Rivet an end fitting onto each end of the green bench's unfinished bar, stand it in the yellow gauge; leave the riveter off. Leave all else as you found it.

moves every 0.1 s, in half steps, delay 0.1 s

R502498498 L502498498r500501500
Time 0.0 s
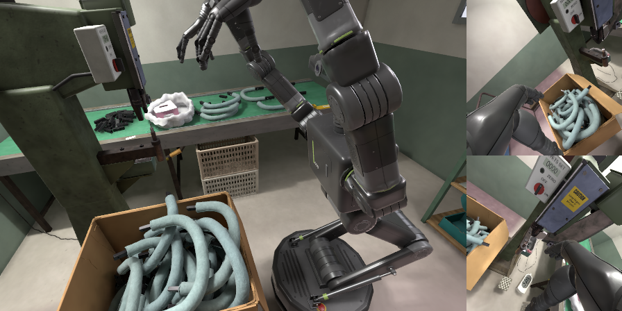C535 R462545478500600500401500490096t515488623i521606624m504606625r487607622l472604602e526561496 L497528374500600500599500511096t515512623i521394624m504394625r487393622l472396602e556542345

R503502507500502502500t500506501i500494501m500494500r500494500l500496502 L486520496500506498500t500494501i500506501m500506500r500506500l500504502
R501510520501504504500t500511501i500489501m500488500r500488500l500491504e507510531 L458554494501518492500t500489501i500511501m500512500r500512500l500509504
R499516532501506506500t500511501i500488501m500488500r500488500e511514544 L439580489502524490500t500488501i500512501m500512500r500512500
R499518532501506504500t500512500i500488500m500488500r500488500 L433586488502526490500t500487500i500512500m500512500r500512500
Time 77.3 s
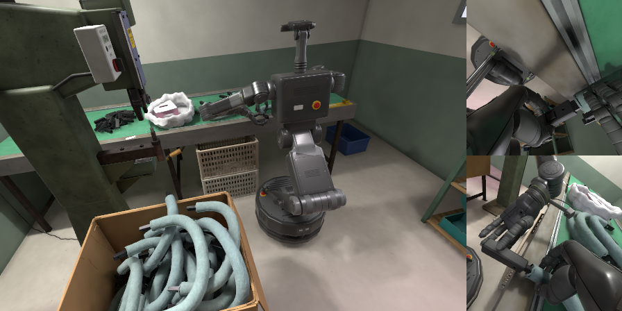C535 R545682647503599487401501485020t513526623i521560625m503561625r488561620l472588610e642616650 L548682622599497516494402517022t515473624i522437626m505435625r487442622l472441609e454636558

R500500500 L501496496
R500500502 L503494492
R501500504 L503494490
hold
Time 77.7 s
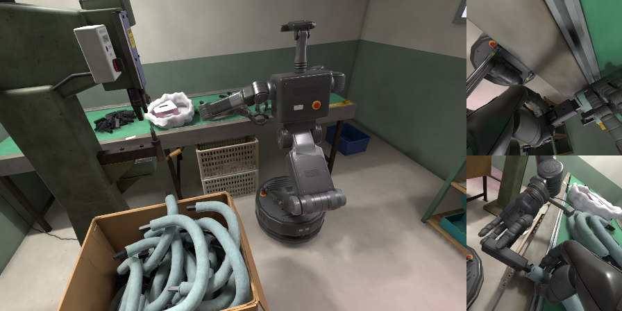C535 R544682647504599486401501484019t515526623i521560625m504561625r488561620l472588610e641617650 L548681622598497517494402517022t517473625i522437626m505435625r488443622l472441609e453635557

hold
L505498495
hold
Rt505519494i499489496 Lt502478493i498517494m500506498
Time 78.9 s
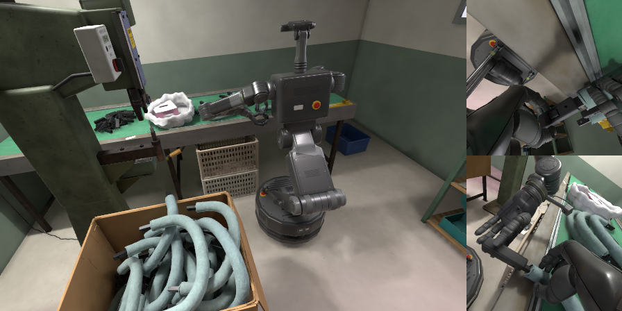C535 R544683648503599486401501484030t515521624i521566625m504566625r488567620l472592608e641617650 L548681621599497517494402517033t518478625i522431626m505430626r488437621l472435610e453635557

Rt500489500i500515500m500514500r500515501l499510495 Lt498504500i499494500m499496500r500489500l500489499
Rt500496500l499506497 Li499499500
Rl500502499 Li500501500
Rl500499500 Lt499499500i500501500
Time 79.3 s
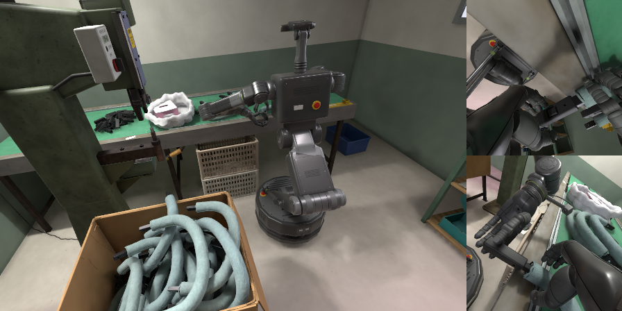C535 R544683648503599486401501485059t515509624i521583625m504583625r488584622l472602604e641617650 L548681621599497517494402517045t516483625i521423625m504424626r488423621l472421609e453635557

Rl500498501
Rl500498501
Rl500497502
hold
Rl500497502
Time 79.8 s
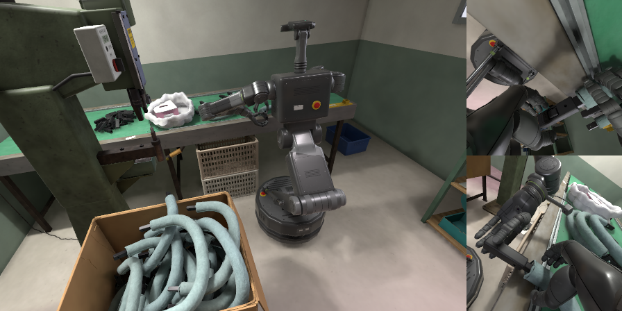C535 R544683648503599486401501485058t515510624i521583625m504583625r488584622l472598606e641617650 L548681621599497517494402517044t515482625i521424626m504424626r488423621l472421609e453635557

R502494498l500497501 L490498497
R502486498l500496502 L465498493
R502478500l500497501 L453494491506504501500t500504500i500496500m500496500r500496500l501496500
R500474500l500496502 L464486495516512500500t500508500i500492500m500492500r500492500l501494501
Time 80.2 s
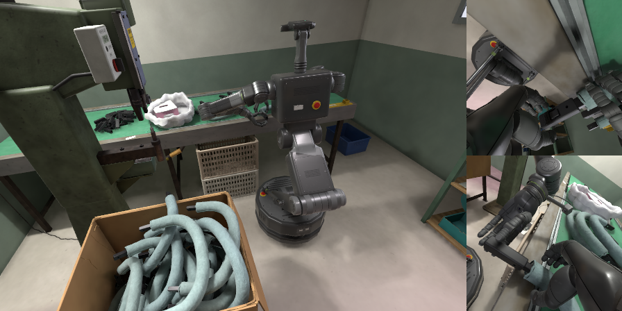C535 R544680648503599486401501484058t515510624i521583625m504583625r488584622l472594608e641616650 L542681620599497516494401516045t515483625i521423626m504423626r488422621l472420609e452632554

R502474498l500496501e500482502 L485478504530522501500
R502474498l500496501e500480502 L505470509540530502500l500497500
R502476498 L516462513546534503500l500498500
R502476498l500497500 L523460512548536501500
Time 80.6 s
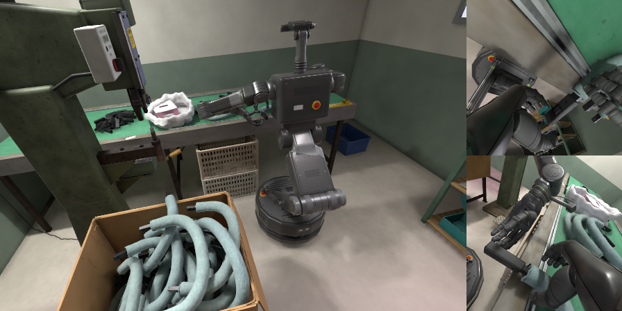C535 R544676648503599486401501485058t515510624i521583625m504583625r488584622l472589609e642612651 L541676621600496496496401491059t515490625i521416626m504416626r488416621l473414609e452632555

R504476499 L521462511548538501500l500499500
R508478499 L519466509548536501500
R510480502t500506500i500494500m500495500r500495500l500495500 L519466509548536503500
R514482502500498500500l500494500 L517468507548536503500
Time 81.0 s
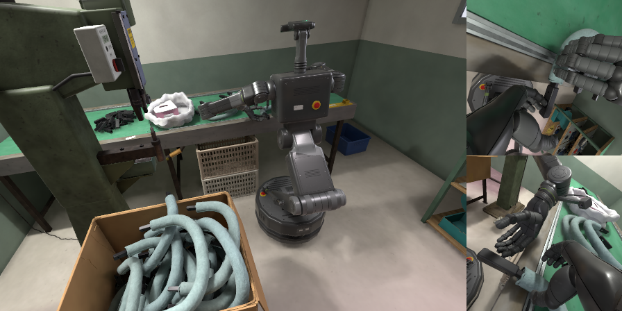C535 R545672648503599486401501485056t515511624i521582625m504582625r488583622l472585609e643611651 L545669622595504469490409459060t515490625i521416626m504416626r488416621l473413609e453635560

R516484500502494500500t500501500i500499500m501500500r500495500 L515468508548536503500
R520486501502490502500t500507500i500497500m501499500 L515470508548538503500e507506531
R522488501504486503500t500501500i500499500m500499500 L513472508548538503500
R526490502504484503500t500505500i500497500 L511476506546538503500
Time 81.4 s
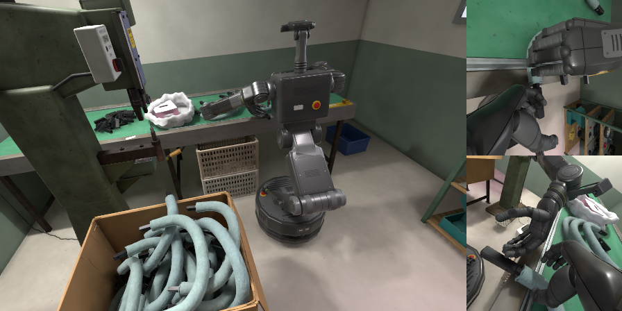C535 R548669649503599487402500480048t515516624i521578625m504580625r488578622l472580609e646610650 L547664623585518451480425437060t515490625i521416626m504416626r488416621l473413609e455637566

R530492503504482501500t500499500i500500501 L511478506546536503500
R532494505504482501500 L509478507546538503500
R534496505504484501500i500501500 L507480507546538505500
R536496504504484503500e523500497 L507482509546538505500
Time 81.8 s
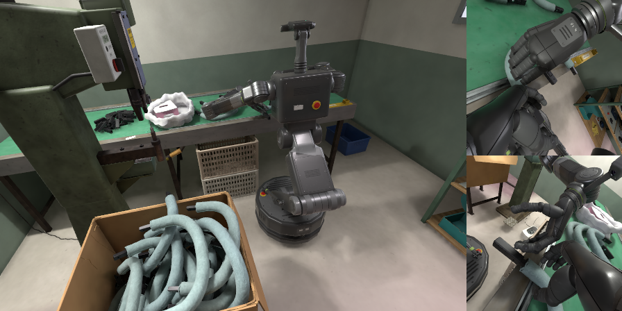C535 R555668650504600491406501466046t515517624i521577626m504578625r488578622l472580609e650612650 L548661624567541438459451423060t515490625i521416626m504416626r488416621l473413609e458639573

R536496504502484502500 L507484509546538505500
R534496503504484501500 L505486509546540505500
R534496503504484501500 L502486512545540507500
R534496501504482503500 L502486514545540507500
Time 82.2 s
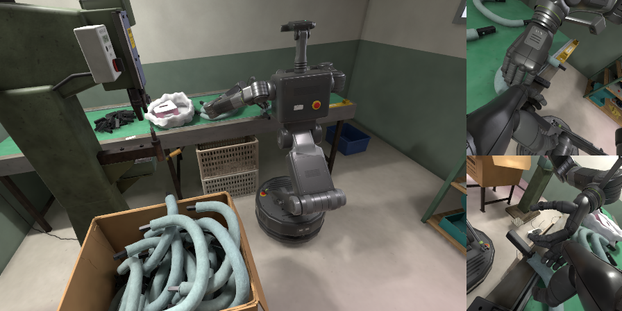C535 R562667652503600494410500456046t515516624i521577625m504578625r488578622l472580609e655612649 L547659626548563439439474425059t515490625i521416626m504418626r488416621l473413609e461640579

R534498501502482502500 L504486515545540507500m500497500
R536498504504484503500 L502488514543542507500
R536496505504484503500 L500488514543542509500m500499500
R536496505504484501500 L498488516543542509500
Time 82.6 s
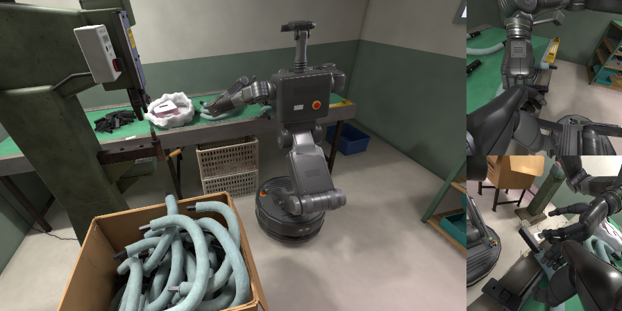C535 R569667652502600497416500445047t515516624i521578625m504578625r488578622l472580609e660613648 L547658631527583451420492441060t515490625i521416626m504415626r488416621l473413609e464640586

R534496505502484500500 L498490516541542508500
R534496503502484502500e517496497 L497488520541544508500
R536496504504484503500 L497488520541544510500m500501500e512486530
R536494504504484503500 L497488520541544510500
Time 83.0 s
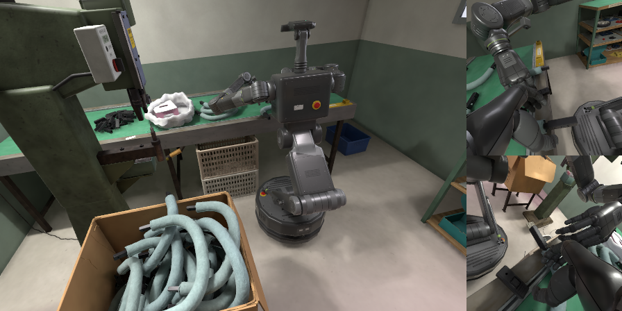C535 R575667653501600498422499437047t515516624i521578625m504578625r488578622l472580609e664613647 L545656635512594469407500464060t515490625i521416626m504415626r488416621l473413609e466638592

R530494503502486500500 L498490516533536509500
L499494508517520505500
R504498501500498500500
hold
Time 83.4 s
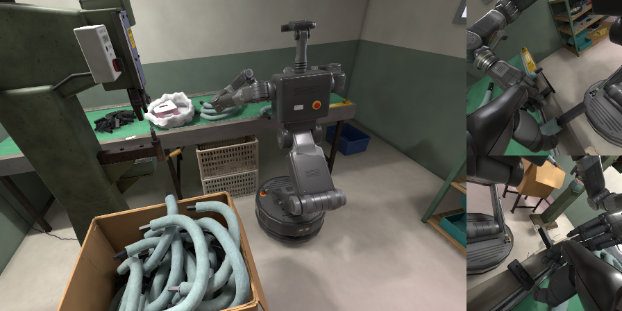C535 R579666654500600500427500431047t515516624i521578625m504578625r488578622l472580609e666613646 L544655638502599486401500484060t515490625i521416626m504416626r488416621l473413609e468637595

hold
hold
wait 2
L503498496
hold
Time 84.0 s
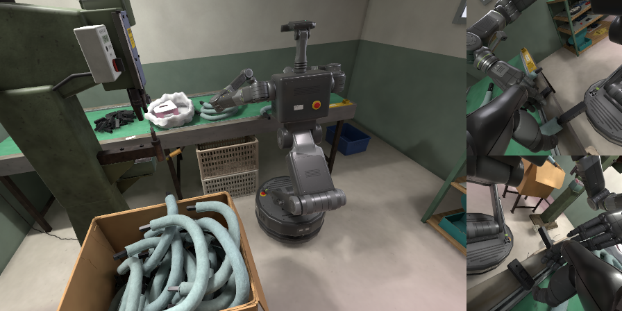C535 R579667654500600500427500431047t515516624i521578625m504578625r488578622l472580609e666613646 L544655638503599486401500484060t515490625i521416626m504416626r488416621l473413609e468637595

hold
hold
R502520500500516500500t500502500i500499500r500498500l500498500
R501542504500530500500t500509499i500496500m500498500
R503554505500538500500t500503500i500499500m500499500
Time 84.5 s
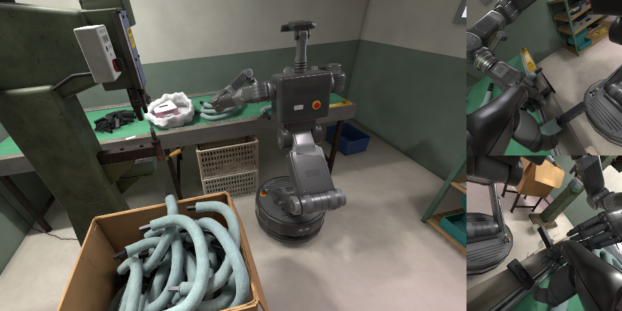C535 R579669655500600499423500437046t515517624i521577625m504578625r488577622l472579609e668615646 L544655638503599486401500483060t515490625i521416626m504416626r488416621l473413609e468637595

R501550506502538500500t500510499i500495500m500496500
R501546504502528500500t500496501i500501500m500499500
R502538502502516500500e509512495
R502534500500508502500e502512498
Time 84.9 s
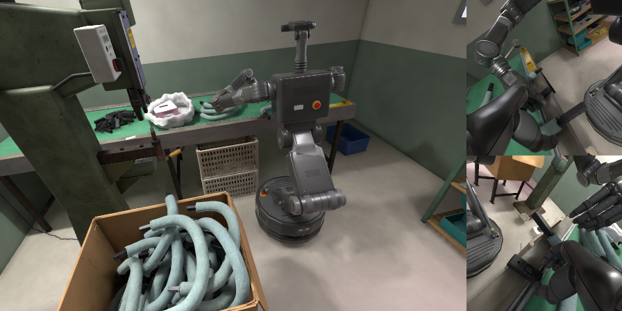C535 R579680656500600500410500456038t515522624i521575625m504575625r488577622l472579609e671619644 L544655638503599486401500483060t515490625i521416626m504416626r488416621l473413609e468637595

R500528500
R500518498
hold
hold
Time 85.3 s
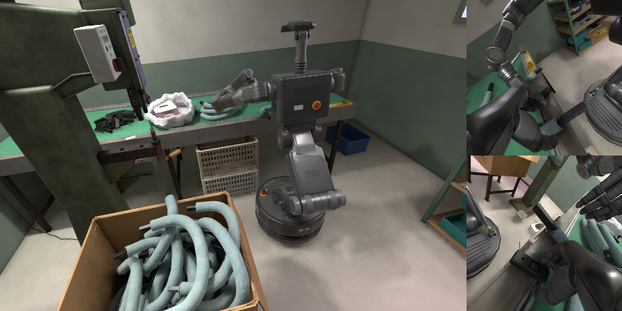C535 R579685656500600500409499458043t515518625i521576625m504576625r488576622l472579609e671621644 L544655638503599486401500483060t515490625i521416626m504416626r488416621l473413609e468637595

Rt500503500i500498500m500498500r500497500l500496500 L500498498
Rt500506500i500495500m500495500r500495500l500493500
Rr500495500
Rt500505500i500495500m500495500r500495500l501494500
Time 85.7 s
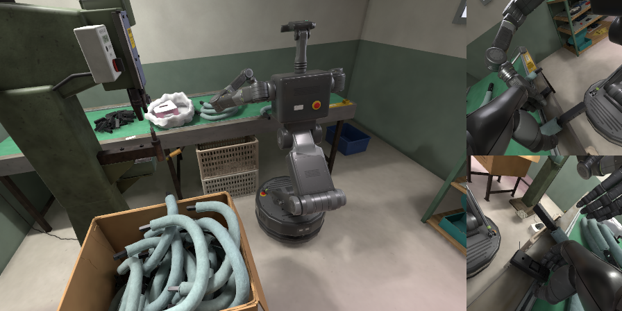C535 R579685656500600500409500458034t515523625i521572625m504572625r488572622l472573609e671621644 L544655638503599486401500484060t515490625i521416626m504416626r488416621l473413609e468637595

Rt500505500i500496500m500495500r500495500l501494500
Rt500505500i500496500m500495500r500495500l500495500
Rt500505500i500496500m500495500r500495500l500495500
Rt500502500i500495500m500495500r500495500l500496500
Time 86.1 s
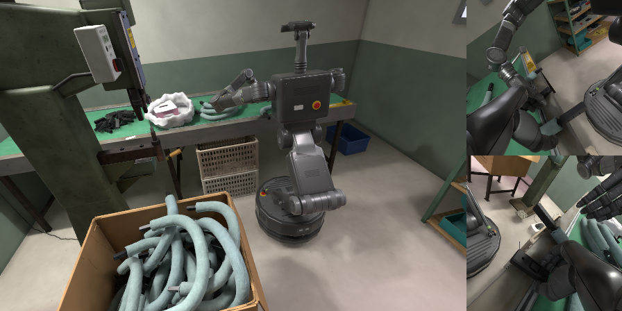C535 R579685656500600500409500458025t515527625i521567625m504567626r488565622l472565609e671621644 L544655638503599486401500483060t515490625i521416626m504416626r488416621l473413609e468637595

Rt500505499i500498500m500499500l500498500
Rt501516495i500494498m500497498
Rt502527490i499489496m501495497
Rt502528489i499486495m501492497
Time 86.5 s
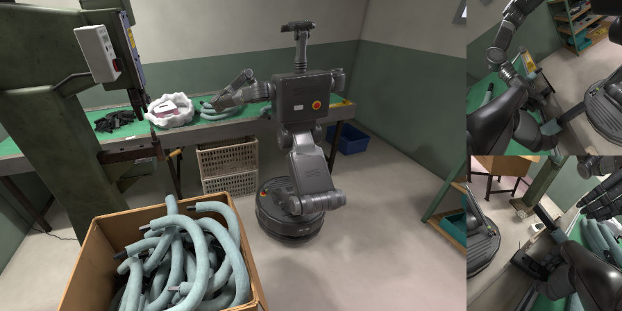C535 R579685656500600500409500458022t516531624i521568625m504568625r488563622l472564609e671621644 L544655638503599486401500483060t515490625i521416626m504416626r488416621l473413609e468637595

Ri499484495m501490497r500499500
Rt502525491l500499500
Rt502524491i500483495m500489496
hold
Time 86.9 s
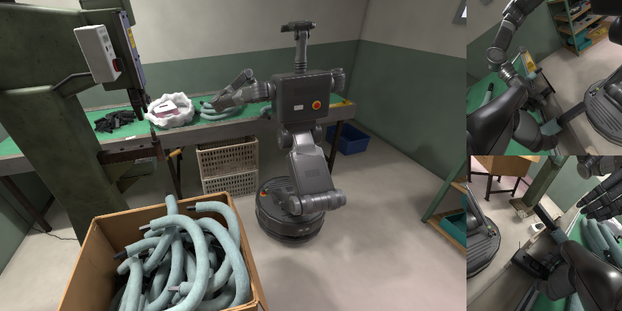C535 R579685656500600500409500458022t516531624i521568625m504567626r488562622l472563609e671621644 L544655638503599486401500483060t515490625i521416626m504416626r488416621l473413609e468637595

hold
R502470498
R502444498
R509436493494508497500
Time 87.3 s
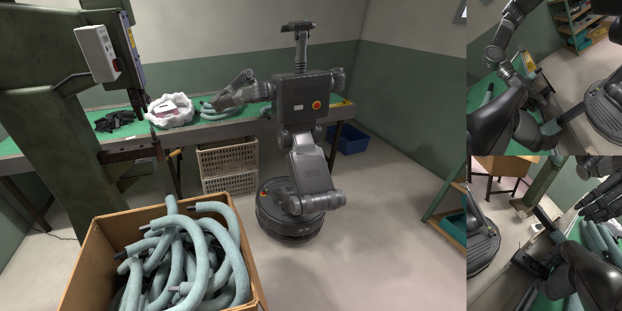C535 R580678656500600500409500458022t516531624i521568625m504567625r488562622l472563609e672618644 L544655638503599486401500483060t515490625i521416626m504416626r488416621l473413609e468637595

R520448487484516496500
R533460483473530492500e532478487
R546472477465542491500e543482480
R551478473459548488500e548488475
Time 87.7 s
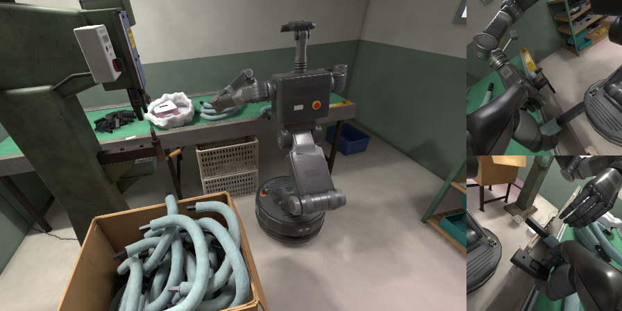C535 R586671652503598483403499477022t516531624i521568625m504567625r488562622l472563609e678614641 L544655638503599486401500483060t515490625i521416626m504416626r488416621l473413609e468637595

R551480471457548487500e551492471
R547478471457546487500e547490471
R547480471457546487500e550490467
R545480471458546485500
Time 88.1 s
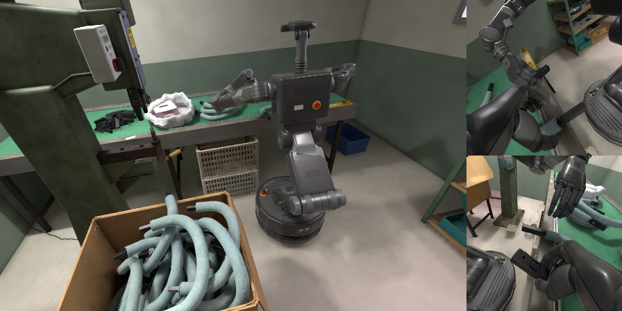C535 R597666645499587450401507514022t516531624i521568625m504567625r488562622l472563609e689612635 L544655638503599486401500483060t515490625i521416626m504416626r488416621l473413609e468637595

R545484471458546485500
R543486470458546485500
R541488470458544485500
R541490472458544485500
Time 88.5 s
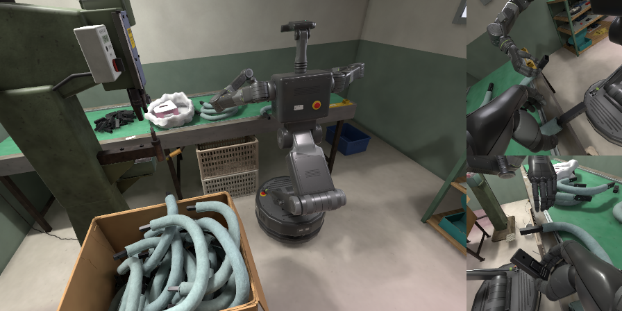C535 R604664638489571431410522538022t516531624i521568625m504567625r488562622l472563609e699611626 L544655638503599486401500483060t515490625i521416626m504416626r488416621l473413609e468637595

R538492474458544483500
R538496474456544483500e537492457
R536498473456544483500e535490457 L508500501
R536504475456544483500 L545510513
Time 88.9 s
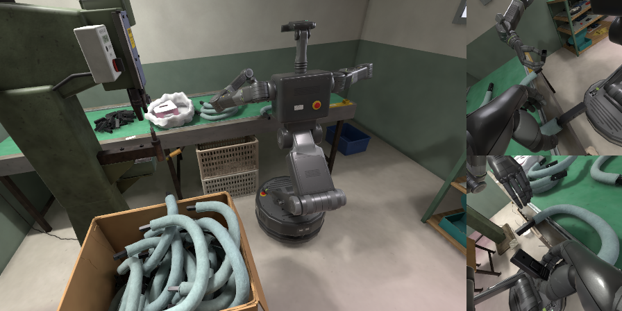C535 R612662633471550418429546553022t516531624i521568625m504567625r488562622l472563609e707609617 L545655638503599486401500483060t515490625i521416626m504416626r488416621l473413609e468637595

R536508475456544483500 L589520528502500500500
R536512477456542485500 L614524536
R536514475456542485500 L616524536
R534518475456542483500 L616524536502498500500
